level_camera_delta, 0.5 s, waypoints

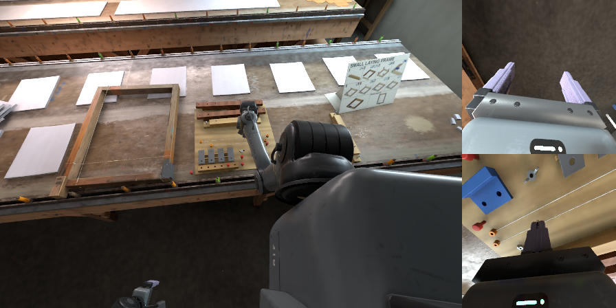R 81 812 592, 0 100 0, -98 0 18, 3. L -316 871 -157, 0 100 0, -12 0 -99, 94. Base. Head -83 60. Camera 1654, 0 87 50, 100 0 0

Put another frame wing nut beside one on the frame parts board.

R528511548500505500497 L500500500500500500500 B500500500
